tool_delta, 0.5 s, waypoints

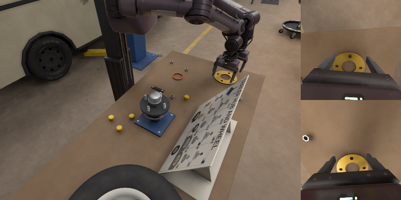R 400 615 788, 0 100 1, -75 0 66, 98. L 490 614 885, 0 100 0, 74 0 -67, 98. Base. Camera 664, -3 71 71, 100 4 0

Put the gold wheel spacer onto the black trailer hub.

R496501537500500501500 L505498537 B500500500
